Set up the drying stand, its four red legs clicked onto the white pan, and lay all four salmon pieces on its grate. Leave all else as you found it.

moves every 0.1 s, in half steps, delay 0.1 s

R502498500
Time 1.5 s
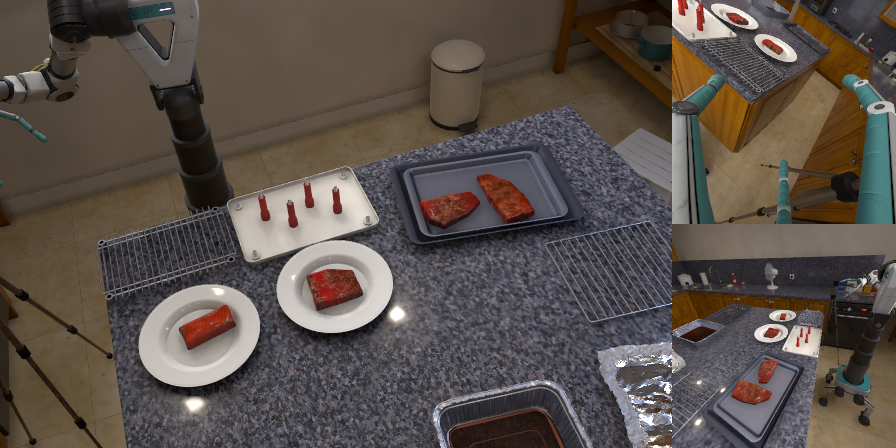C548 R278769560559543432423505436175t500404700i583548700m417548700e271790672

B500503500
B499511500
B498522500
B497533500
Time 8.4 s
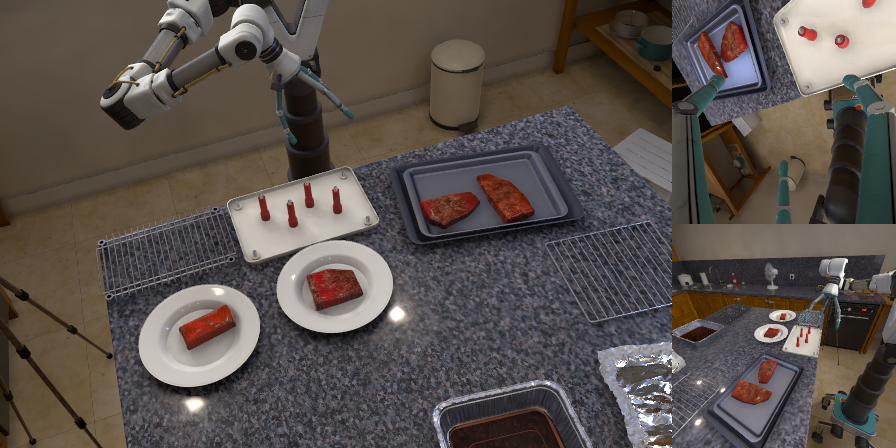C548 R473767578546589497431538562175t500404700i583548700m417548700e360741572

R469534480497538524500e491432490
R467530478495538522500e492436494
R467524476493536520500e492442496
R467520478493532516500e488450501
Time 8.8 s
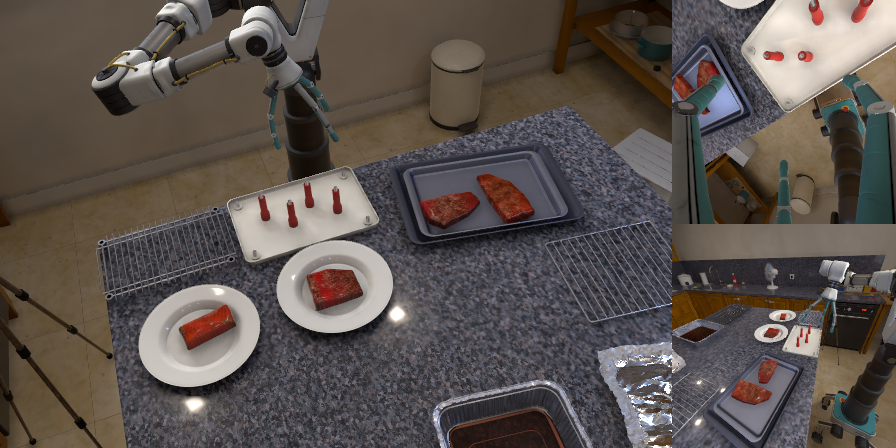C548 R466773573531594486442530576175t500404700i583548700m417548700e360729569

R469518480495528514500e490454503
R471512482495526512500e492458502
R475508483495522510500e488468503
R479508487494518508500e492472504
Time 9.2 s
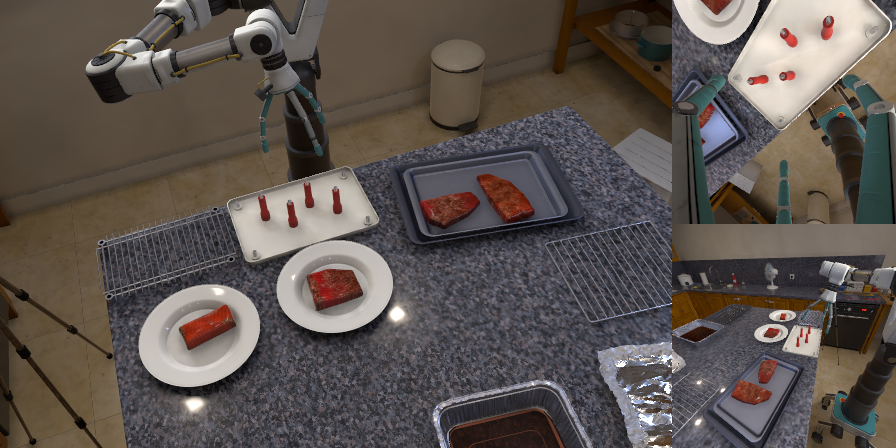C548 R459777569520596479454528584175t500404700i583548700m417548700e359720569

R483504491496514506500e492480504
R490502495496510504500e494484504
hold
hold
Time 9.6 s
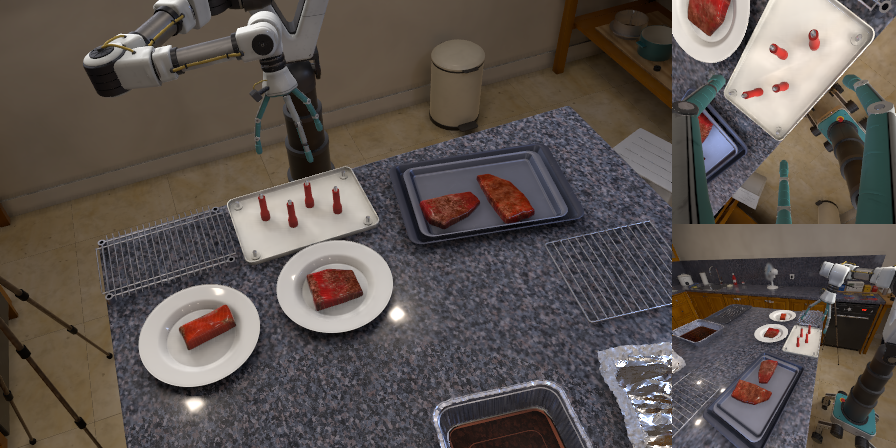C548 R456778566514596475461529587175t500404700i583548700m417548700e359715569

hold
R502498502
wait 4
R504496506
hold
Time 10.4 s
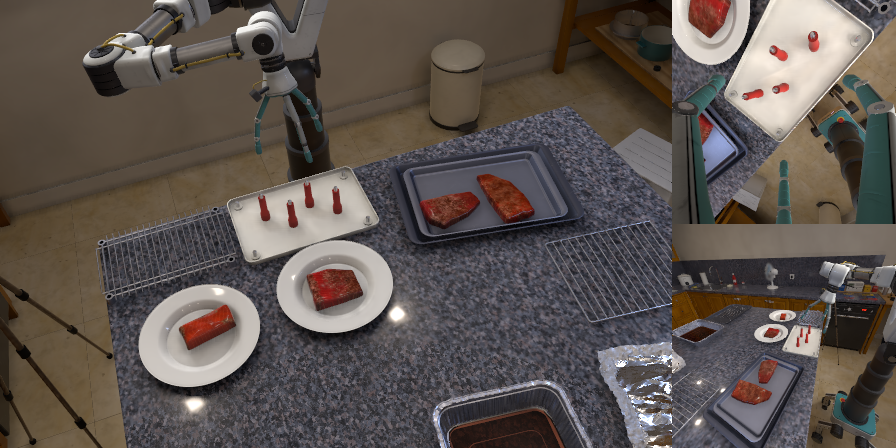C548 R456778566514596475461529587175t500404700i583548700m417548700e359715569

R504496506
hold
hold
R506504496504500502500t500504500i497498500m503498500
R509512489506500504500t500509500i492495500m508495500
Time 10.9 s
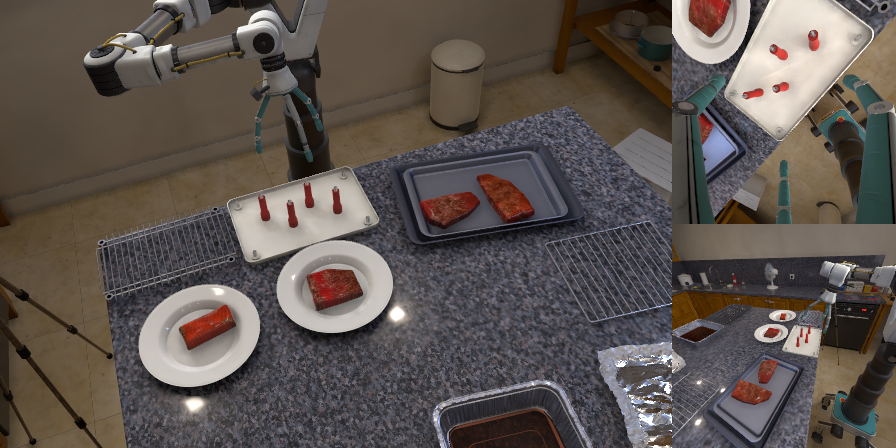C548 R456778567514596475461529587175t500404700i583548700m417548700e360715568

R511518485508500506500t500512500i490494500m510494500
R511518485508500506500t500511500i490495500m510495500
R511518485510500505500t500511500i490495500m510495500
R511518485510500505500t500511500i490495500m510495500
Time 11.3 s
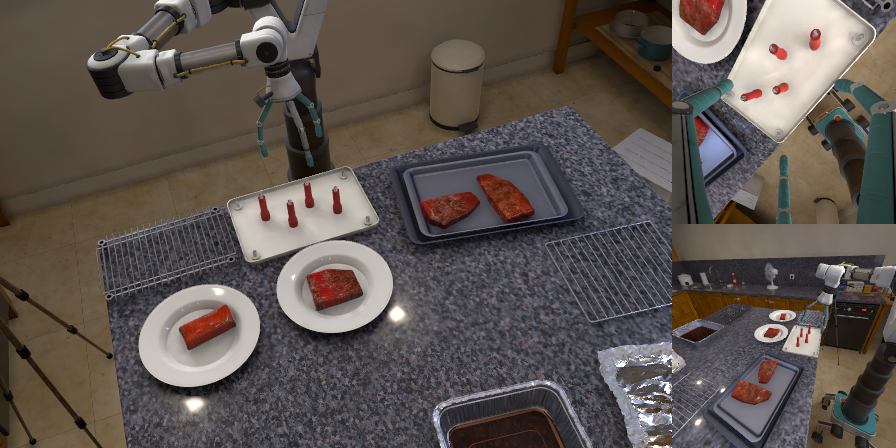C548 R457781564511597480460523589150t500418700i571541700m429541700e363717567

R511518483508500506500t500511500i491494500m509494500
R511518485508500506500t500511500i491494500m509494500
R511518485508500506500t500511500i491494500m509494500
R511518485508500506500t500511500i490495500m510495500
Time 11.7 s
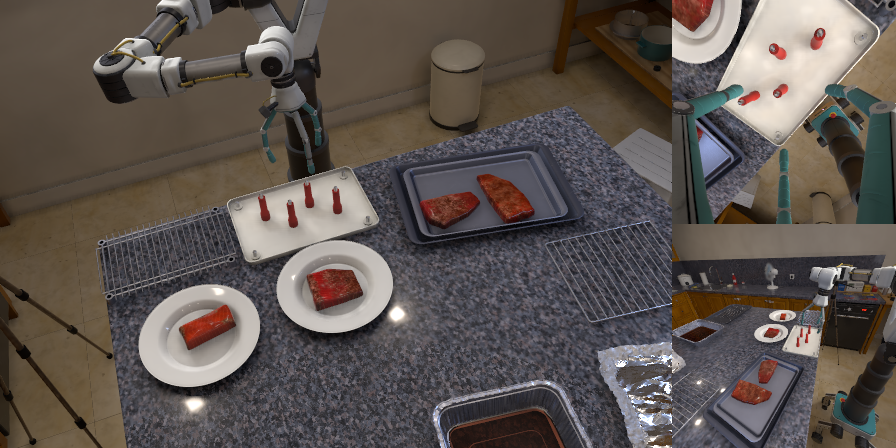C548 R458784562508599485459517590125t500431700i560535700m440535700e365719566

R511518483508500506500t500511500i490495500m510495500
R511518485508500506500t500511500i490494500m510494500
R511518485510500505500t500512500i490494500m510494500
R511518485510500505500t500512500i490494500m510494500
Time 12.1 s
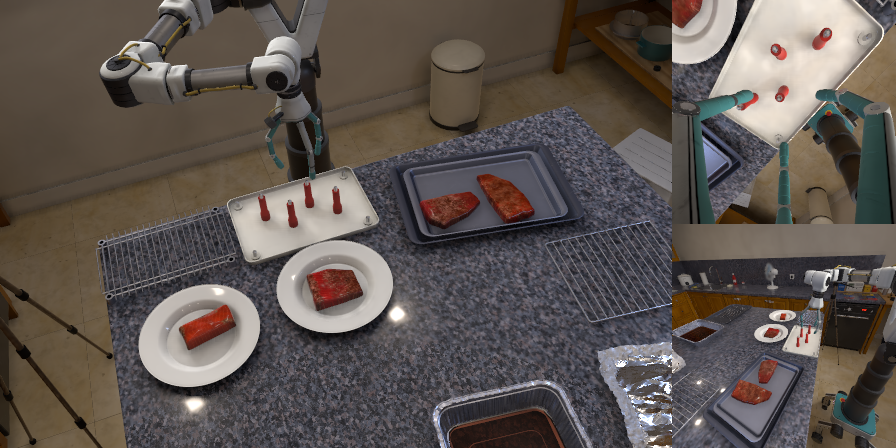C548 R460788559505599491459510590096t500446700i548528700m452528700e368721565

R511518485508500504500t500512500i490494500m510494500
R511520485508500504500t500512500i490494500m510494500
R509522487506500504500t500512500i489494500m511494500
R507528490506500504500t500513500i489494500m511494500
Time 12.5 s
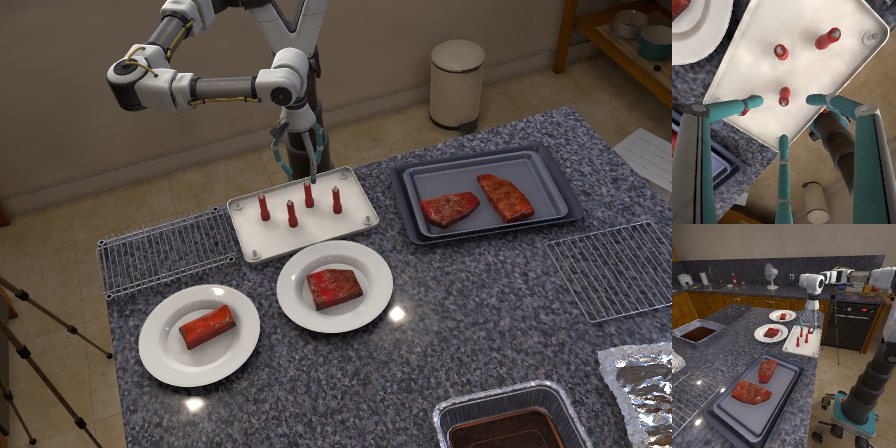C548 R461791556502600497458504591066t500462700i535520700m465520700e372723564

R506542494504500504500t500513500i489494500m511494500
R504554498t500513500i489494500m511494500
R504556500t500513500i489494500m511494500
R502548502t500506500i489494500m511494500
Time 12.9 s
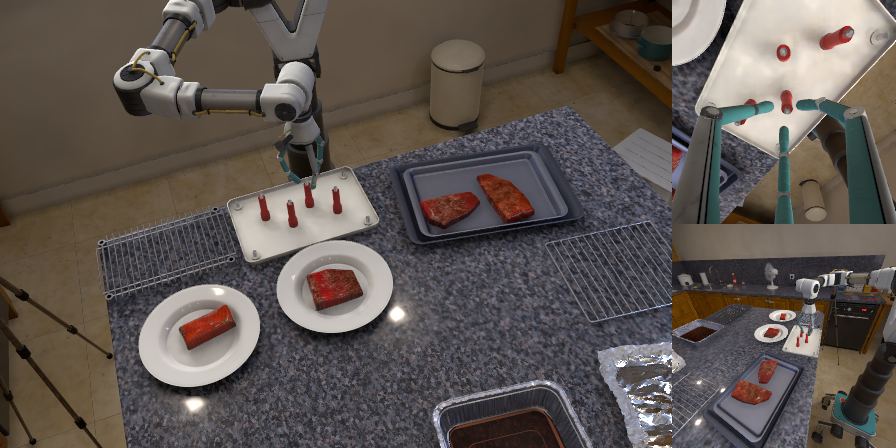C548 R462800555500600500458500591030t500481700i520512700m480512700e374728563

R502530502t500504500i495497500m505497500
Rt500503499i498498499m502499499
Rt500512496i489493495m510494495
Rt500518493i479487490m520488491
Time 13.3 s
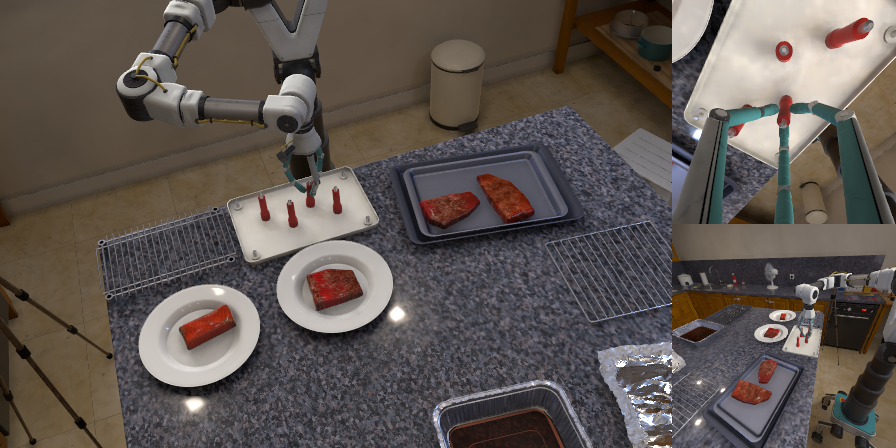C548 R462805555500600500458500591018t500486700i514508700m487508700e374730564

Rt500522491i473484487m526484488
R502494504t500519493i476485489m523486490
R504470506t500515495i480488492m519488492
R511444513
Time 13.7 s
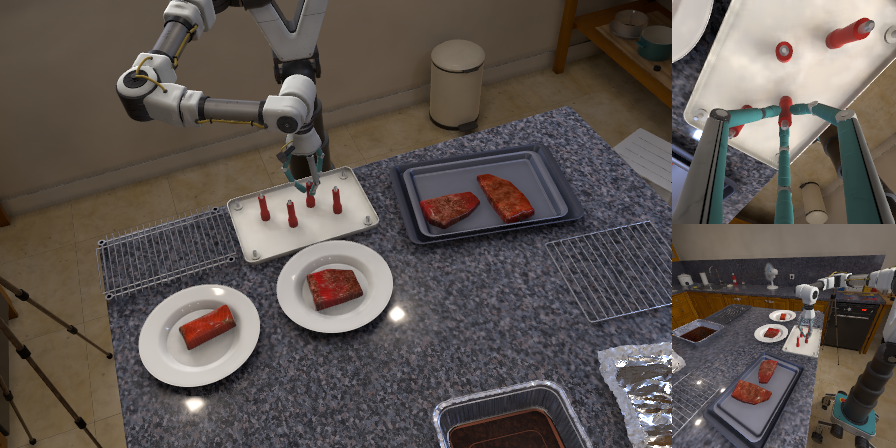C548 R462805555500600500458500591014t500489698i513508699m488508699e374730564

R532444538
R554464567m520489492
R571486588502500502500e567496482
R575496592
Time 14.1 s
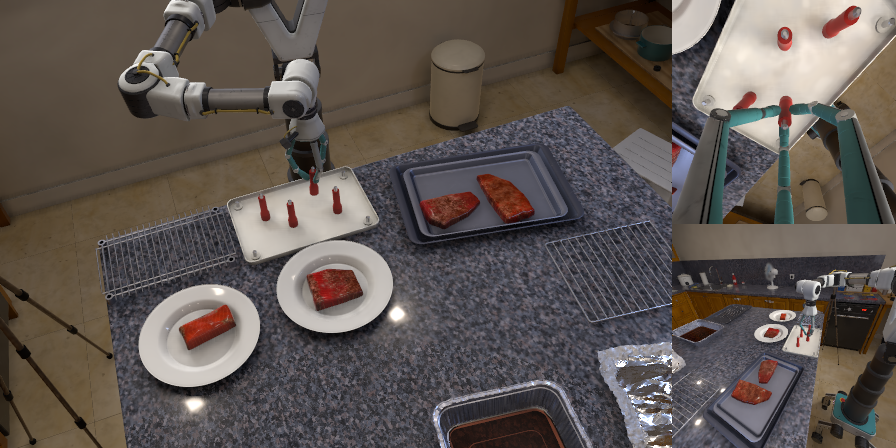C548 R466797560500600500458500591014t500488699i513508699m488508699e378727562

R571502588
R563502579502500500500
R550502563
R535500546
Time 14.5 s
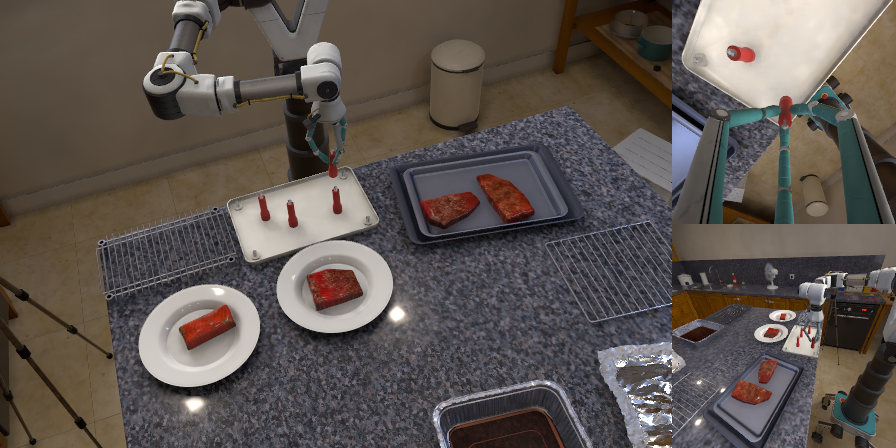C548 R480797576499600501459499591014t500489699i513508699m488508699e395727559

R520500527
hold
hold
hold
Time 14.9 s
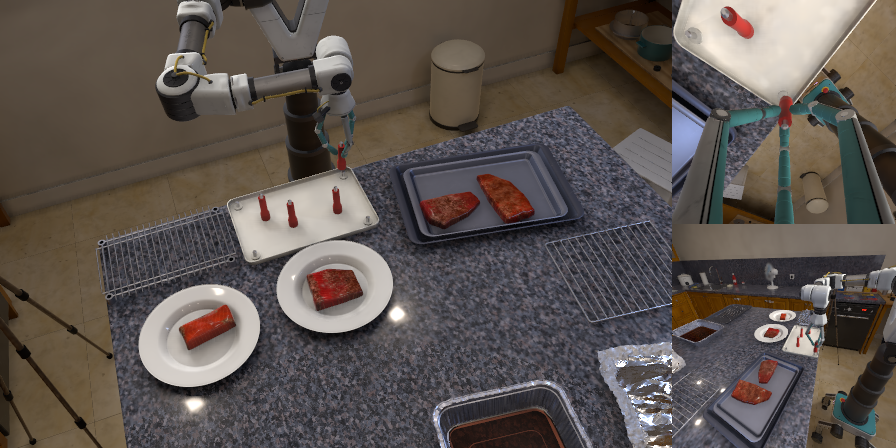C548 R483798581500600501459499591014t500489699i513508699m488508699e398728559

hold
R502498502
R502500500500500496500
R500502498499500490500
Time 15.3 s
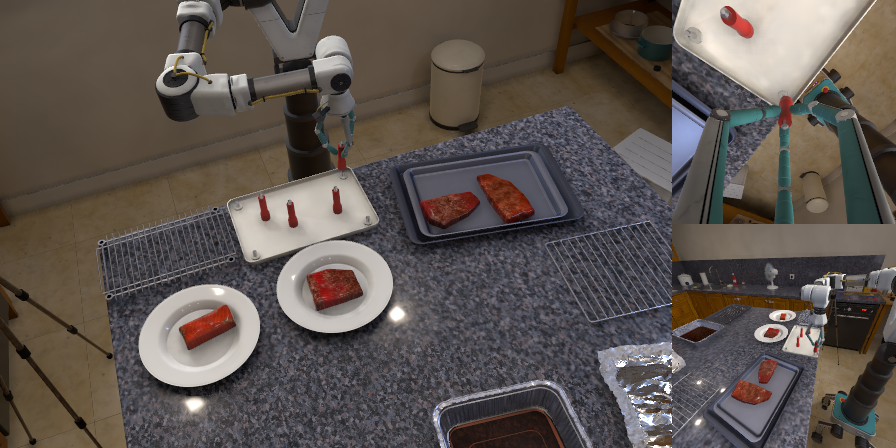C548 R483798581500600502459499591014t500489699i513508699m488508699e397728559

R498506498497500488500
R498508500
R500512500
R502512502
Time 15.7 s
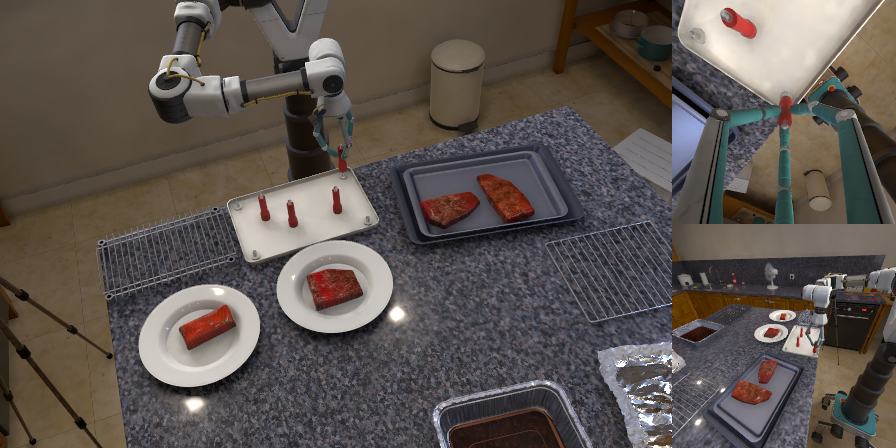C548 R483799580506600500459502591014t500489699i513508699m488508699e393729559

R502512502
R502512504
R502512502i479488491m520490492
R502512502
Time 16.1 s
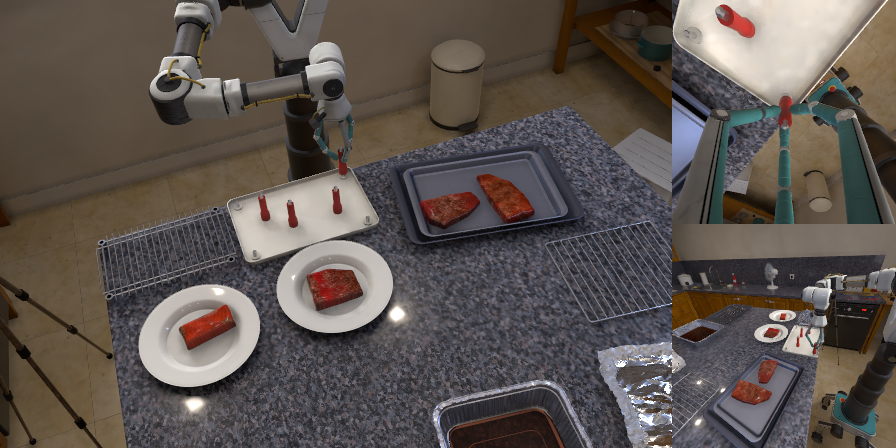C548 R483802580506600501459502591014t500489699i513508699m488508699e393731560

R502512502
R502512502
R502512504
R502512504
